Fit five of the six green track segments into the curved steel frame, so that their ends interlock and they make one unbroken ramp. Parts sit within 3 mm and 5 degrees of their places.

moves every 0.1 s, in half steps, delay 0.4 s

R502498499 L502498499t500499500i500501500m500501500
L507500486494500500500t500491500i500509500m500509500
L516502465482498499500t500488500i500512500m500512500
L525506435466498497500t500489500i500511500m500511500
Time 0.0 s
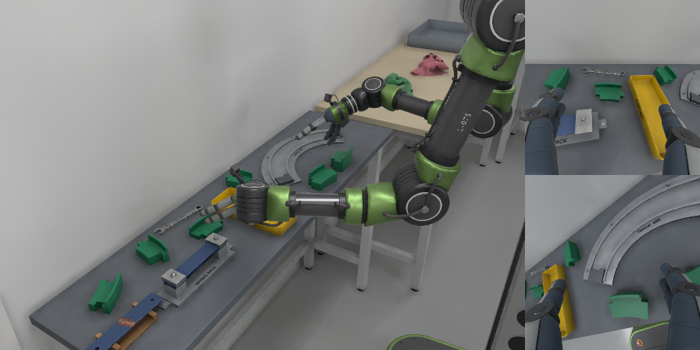C531 R538686613442580516570540559126t500425646i512574647m488574647e649644560 L474681515446559561571493570126t500575645i512426647m488426647e577641462

L536510409453496496500t500489500i500511500m500511500
L541514392444496495500t500489500i500511500m500511500
L546520383439494493500t500489500i500511500m500511500
L543522384441494494500t500489500i500511500m500511500
L541524392448496494500t500494500i500503500m500503500
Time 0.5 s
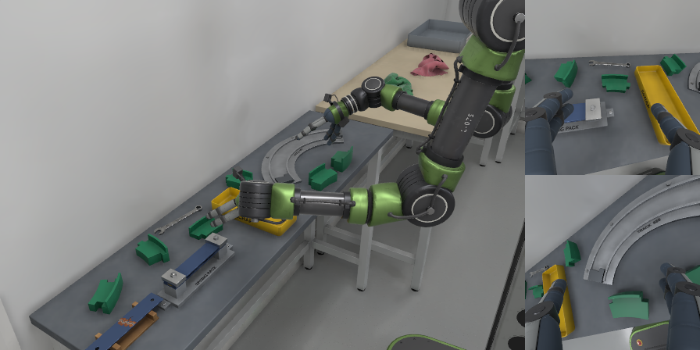C531 R538686613442580516570540559126t500425646i512574647m488574647e649644560 L477683508447566552571501571107t500563646i512439647m488439647e580642462

L536522405456496494500t500493500i500506500m500506500
L528518423465496495500t500497500i500503500m500503500
L519512448475498497500t500496500i500504500m500504500
L513506473t500494500i500504500m500504500
Lt500484498i500512499m500512499
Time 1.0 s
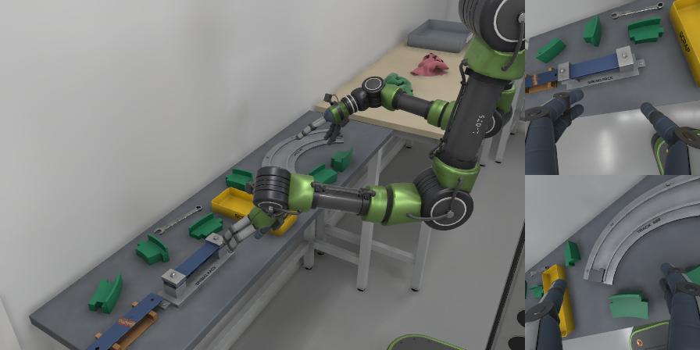C531 R538686613442580516570540559126t500425646i512574647m488574647e649644560 L486688483448584519569528567079t500548646i512452647m488452647e588643461

Lt500496500i500504500m500504500
Lt500505500i500498500m500498500
Li500495500m500495500
hold
Lt500502500
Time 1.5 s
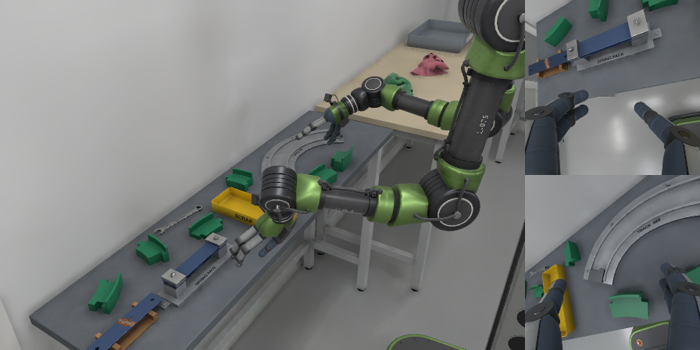C531 R538686613442580516570540559126t500425646i512574647m488574647e649644560 L489690474450586506569536563058t500536645i512461647m488461647e591644460

hold
L502498499
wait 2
B501500499
B507497491
B518492477
B531487462
B541483450
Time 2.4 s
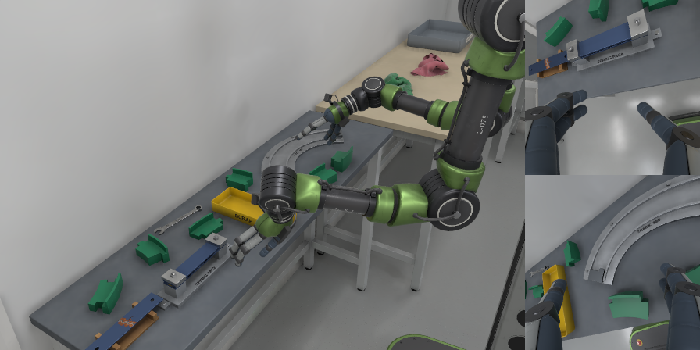C531 R538686613442580516570540559126t500425646i512574647m488574647e649644560 L489690474450586506569536563070t500544646i512457647m488457647e591644461

B547480441
B551477437
B551477436
B547479440
B539482448
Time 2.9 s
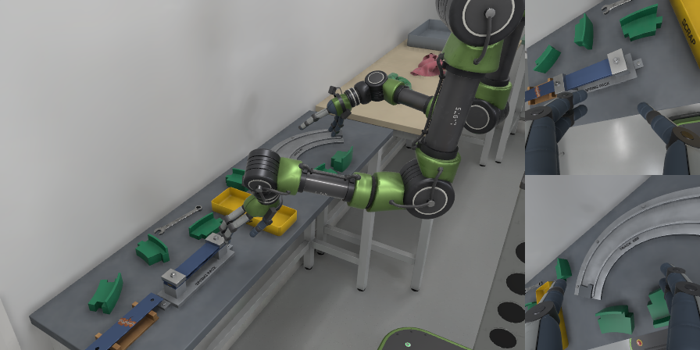C531 R543685632444580522576539552126t500425646i512574647m488574647e647644569 L480689499450586512575536556070t500544646i512457647m488457647e579644476

B531486460
B520492474
R502496493 B508497489
L500498492
hold
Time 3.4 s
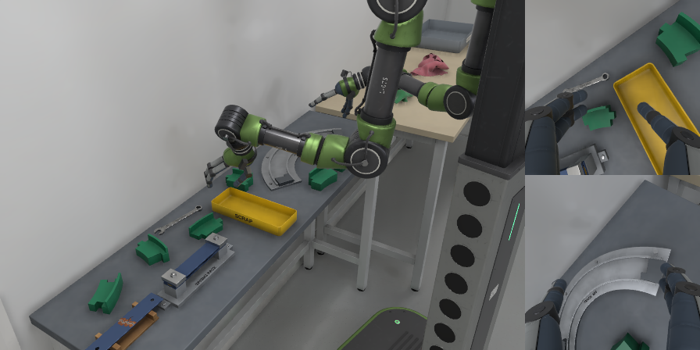C531 R558686676450580533586540533126t500425646i512574647m488574647e646644588 L467690560455586522586536537070t500544646i512457647m488457647e560644513

hold
hold
hold
hold
hold
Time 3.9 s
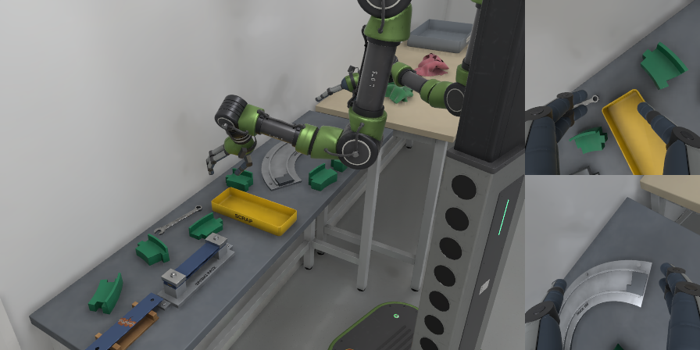C531 R563685682451580536587540530126t500425646i512574647m488574647e647644592 L467689571455586524587536534070t500544646i512457647m488457647e557644521

hold
hold
R517500512t500508500i500492500m500492500 L496502479493516501500
R535504530t500512500i500488500m500488500 L491508462484534504500
R560508553t500511500i500489500m500489500 L484516438472556511500
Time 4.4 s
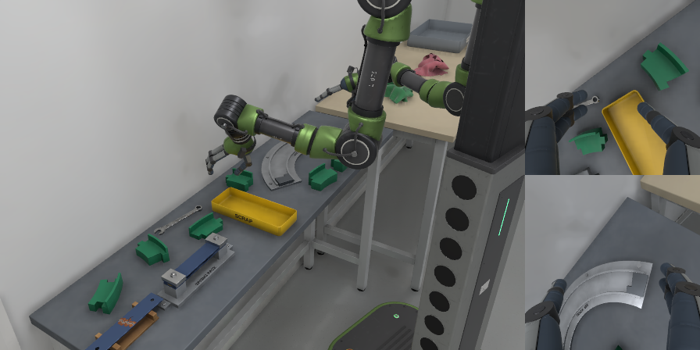C531 R563686684452580536587540529126t500425646i512574647m488574647e647644593 L467690572456586524587536533070t500544646i512457647m488457647e557644522

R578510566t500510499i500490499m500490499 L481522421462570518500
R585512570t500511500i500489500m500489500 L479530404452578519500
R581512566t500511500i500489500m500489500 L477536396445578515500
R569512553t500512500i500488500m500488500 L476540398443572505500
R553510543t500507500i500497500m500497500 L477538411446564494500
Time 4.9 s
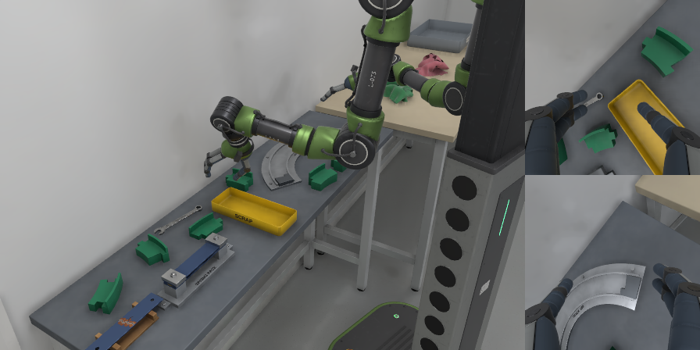C531 R568686688451580536587540530110t500436646i512563647m488563647e646644594 L465691566457587525590540515070t500544646i512457647m488457647e555644522

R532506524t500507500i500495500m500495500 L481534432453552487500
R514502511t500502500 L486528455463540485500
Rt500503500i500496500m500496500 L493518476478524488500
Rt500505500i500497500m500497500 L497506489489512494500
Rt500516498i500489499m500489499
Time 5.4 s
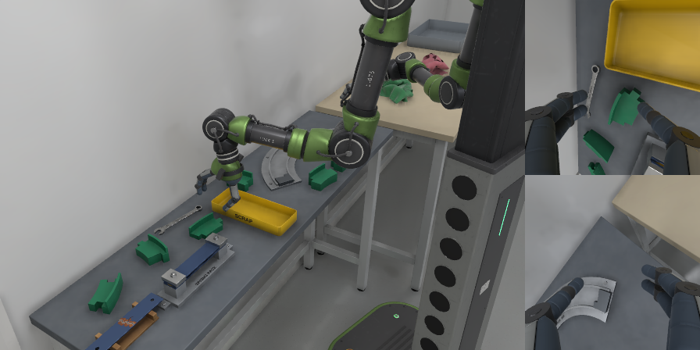C531 R584689701451580536587540530080t500451646i512548647m488548647e645643603 L460699545462591515577540450070t500544646i512457647m488457647e551643522

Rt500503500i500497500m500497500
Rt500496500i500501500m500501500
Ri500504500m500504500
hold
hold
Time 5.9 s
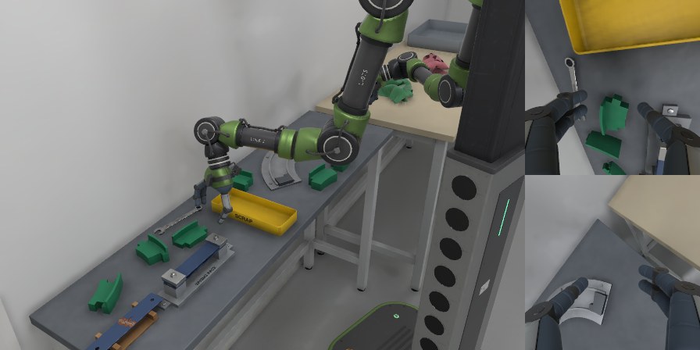C531 R585690703451580536587540530066t500460646i512543647m488543647e645643604 L458703539472596505568524431070t500544646i512457647m488457647e545642524

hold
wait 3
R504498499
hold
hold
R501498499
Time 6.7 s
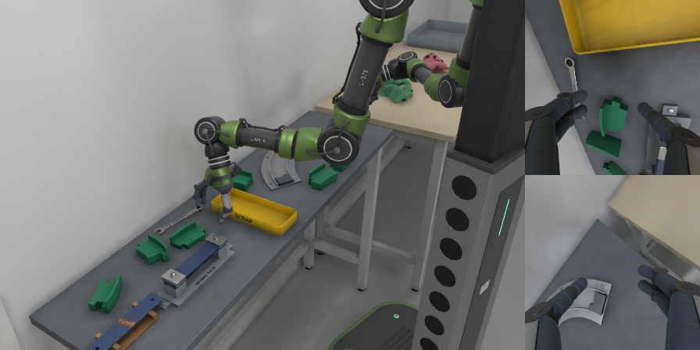C531 R585690703452580536587540530070t500456646i512543646m488543646e645643604 L458703539471596505568524431070t500544646i512457647m488457647e545642524

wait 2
L501486499503500506500
L500472497506500511500
L492458486510502513500
L479458473513504507500
L459484458514506492500
L445518450512506478500
L445538450507506470500
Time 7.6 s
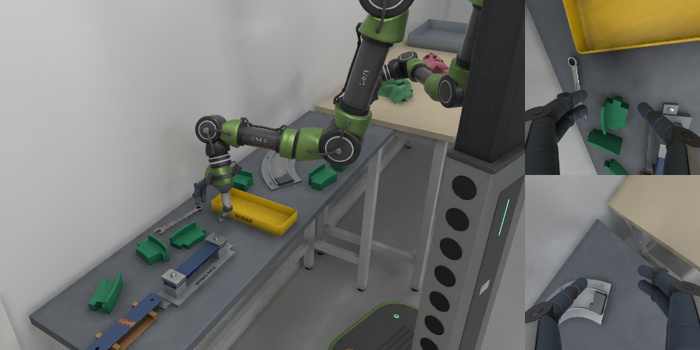C531 R586690703452580536587540530070t500456646i512543646m488543646e645643604 L458701539469595506567527431070t500544646i512457647m488457647e547642524

L455536457505504473500
L473522473
hold
L503500497501500499500
hold
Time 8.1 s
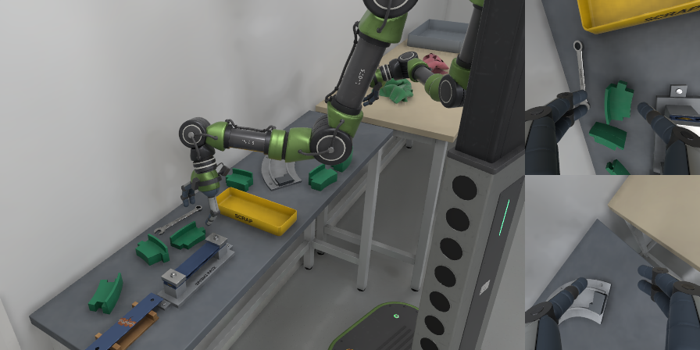C531 R586690703451580536587540530070t500456646i512543646m488543646e645643604 L450700531476596516567528431070t500544646i512457647m488457647e537640522

hold
hold
hold
hold
L500512500499500501500t500497500i500503500m500503500
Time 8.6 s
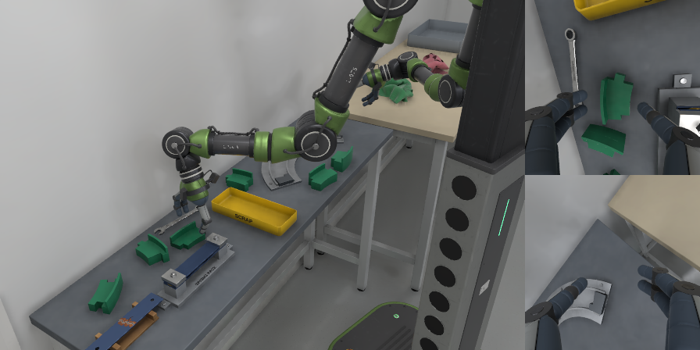C531 R586689703451580536587540530070t500456646i512543646m488543646e645643604 L447703528484597518568524431070t500544646i512457647m488457647e530637522

L501528501t500495500i500504500m500504500
L501540501t500497500i500503500m500503500
L501544501t500494499i500505500m500505500
L501538499t500500499i500501500m500501500
L501528499t500501500
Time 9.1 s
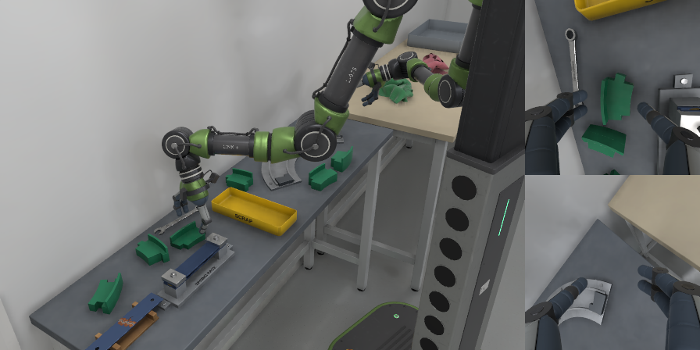C531 R586689703452580536587540530070t500456646i512543646m488543646e645643604 L446704528483597518568524431069t500544646i512457647m488457647e530637522

L503516497
Li500499500m500499500
hold
hold
hold
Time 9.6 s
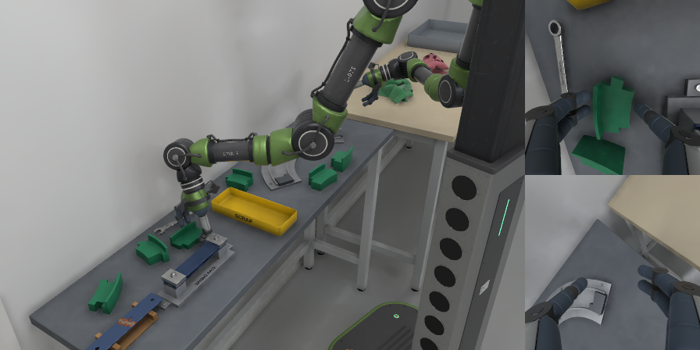C531 R586690703452580536587540530070t500456646i512543646m488543646e645643604 L446712528483597517568524431060t500539645i512462647m488462647e528637522

Lt500492500i500508500m500508500
Lt500488500i500512500m500512500
Lt500488500i500512500m500512500
Lt500498500i500504500m500501500
Lt500491498i500506499m500506499
Lt500481495i500513497m500513497
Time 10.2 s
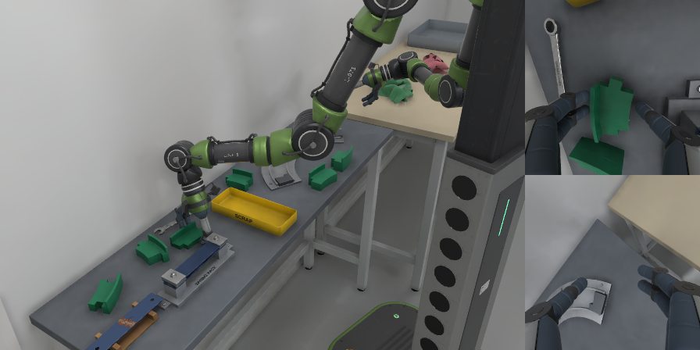C531 R586689703452580536587540530070t500456646i512543646m488543646e645643604 L446713528483597517568524431060t500539646i512462647m488462647e528637522

Lt500474492i500518495m500519495
Lt500476492i500519495m500519495
L500488500t500475493i500520495m500521495
L501474501500500503500t500476493
L506448506501500507500
L514422511504498513500
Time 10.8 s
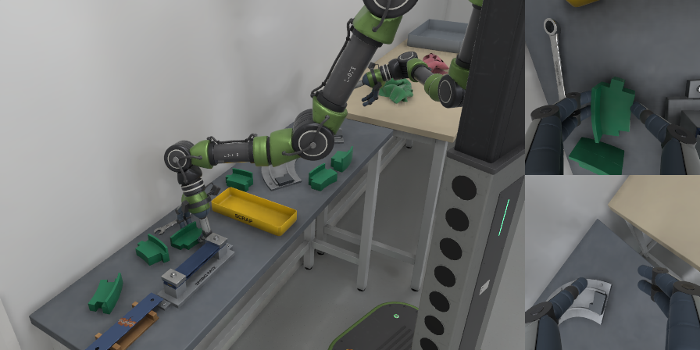C531 R586689703452580536587540530070t500456646i512543646m488543646e645643604 L446713528483597517568524431048t500533645i512468647m488467647e528637522

L531416534508490520500
L556430569512480524500
L578456600515472524500
L588476618515468519500
L589490623515466513500
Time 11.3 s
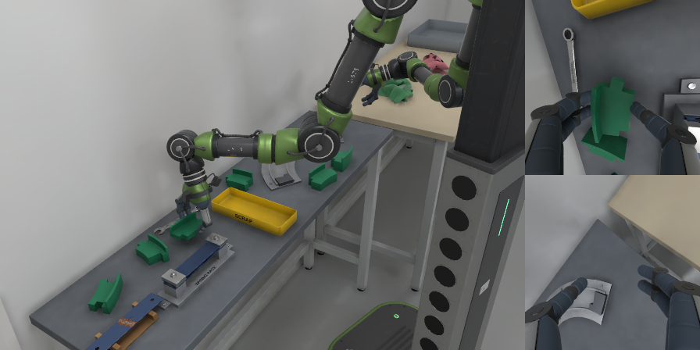C531 R585689703452580536587539530070t500456646i512543646m488543646e645643604 L447704529478596518567528431048t500533645i512468647m488467647e532638522

L588500624516464504500
L589504623514464500500
L588506624513466493500
L588506624510466490500
L588506624507466487500
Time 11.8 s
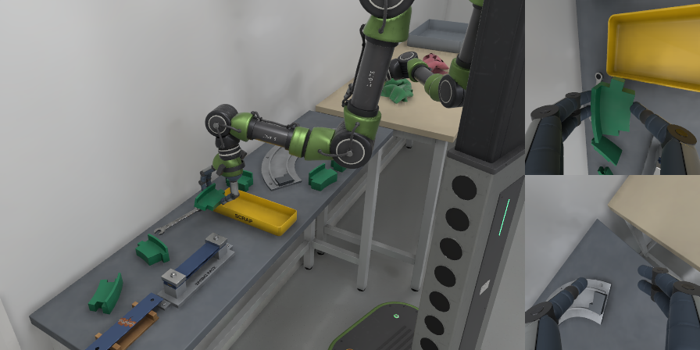C531 R586690703452580536587540529070t500456646i512543646m488543646e645643604 L463696552460589520575545451048t500533645i512468647m488467647e553643522

L589506626503466483500
L588506627500466480500
L585508627499468479500
L585512627497468480500
L582518621496468482500
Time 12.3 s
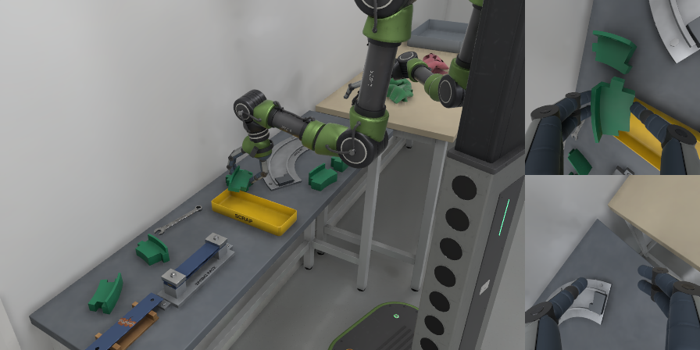C531 R586690703452580536587540529070t500456646i512543646m488543646e645643604 L482697580459590515587543476048t500533645i512468647m488467647e559644523

L576526610495472483500
L563530590495476486500
L544530563496484490500
L525524537499490493500
L513512516
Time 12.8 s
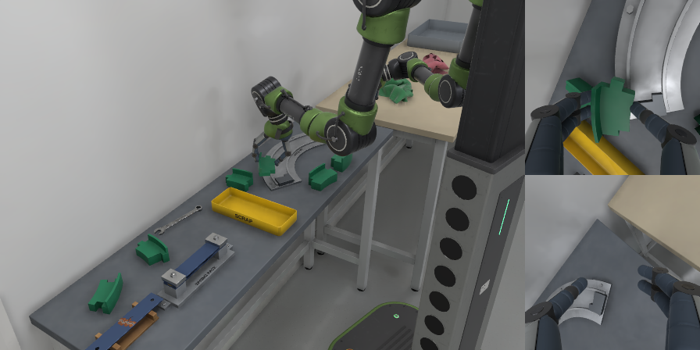C531 R586690703452580536587540529070t500456646i512543646m488543646e645643604 L501700607470595503595530498048t500533645i512468647m488467647e553642534

L504504504
hold
hold
hold
hold
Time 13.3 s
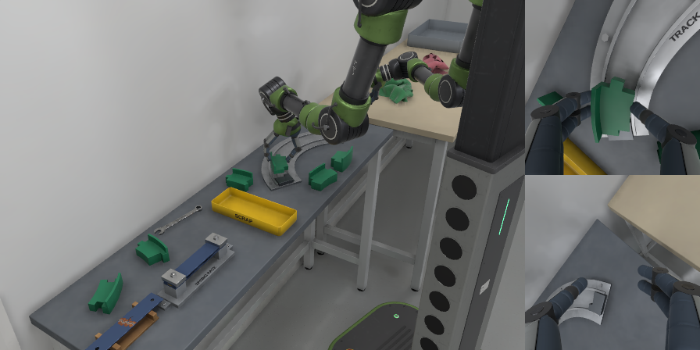C531 R586690703452580536587540529070t500456646i512543646m488543646e645643604 L508705618476597498597525507048t500533645i512468647m488467647e549640544

hold
L500498497
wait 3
L500502497499500499500
L499508496500498497500
L499518496
L500524494
L502522493
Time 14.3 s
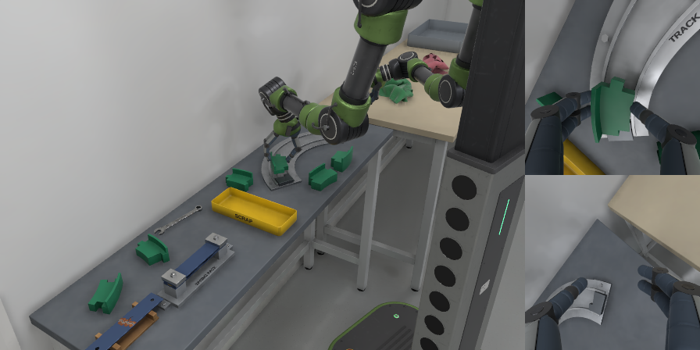C531 R586690703451580536587540530070t500456646i512543646m488543646e645643604 L508706618476597498597524507048t500533645i512468647m488467647e549639544

L500516492500498500500
L502510493
L501506496
hold
hold
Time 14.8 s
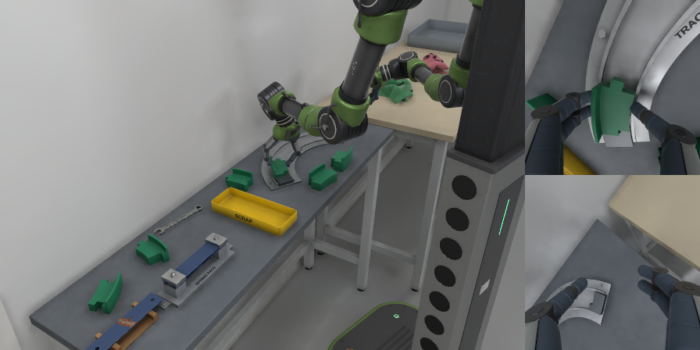C531 R586690703452580536587540529070t500456646i512543646m488543646e645643604 L508710617477597498597523508048t500533645i512468647m488467647e549639544

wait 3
L500504497t500488498i500511498m500511498
Lt500501500i500501500m500501500
L500502497t500502500i500499500m500499500
L500498497t500503500i500498500m500498500
L501486496500494500500t500504500i500497500m500497500
L497468494503486497500t500507500i500492500m500493500
